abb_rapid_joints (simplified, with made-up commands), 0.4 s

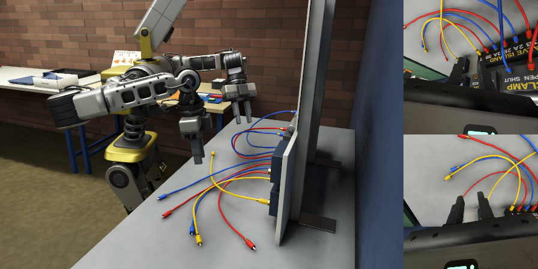R joints 71 101 -56 120 98 -94 21, 314 -431 206, 13 1 -99, 0 100 1, 29. L joints 96 3 -83 91 83 -70 26, 422 -157 219, 22 -45 -87, 90 44 0, 29. Torso joints 426. Base. Camera 446 -1173 569, -15 92 -37, 99 16 -1
T_ROB_R: MoveAbsJ [70.7,100.7,-55.9,120.1,98.3,-93.9,21.3], v10, fine, tool0;
T_ROB_R: g_MoveTo 28.5;
T_ROB_L: MoveAbsJ [95.6,3.5,-82.8,90.8,83.3,-70.3,25.6], v10, fine, tool0;
T_ROB_L: g_MoveTo 28.5;
Set_torso [426.0];
Set_base [0.0,0.0,0.0];

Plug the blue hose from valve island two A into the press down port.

T_ROB_R: MoveAbsJ [70.7,100.9,-55.9,120.1,98.3,-93.8,21.1], v100, fine, tool0;
T_ROB_L: MoveAbsJ [95.5,3.3,-82.7,90.4,83.5,-70.3,24.8], v100, fine, tool0;
Set_base [0.0,0.0,-4.2];
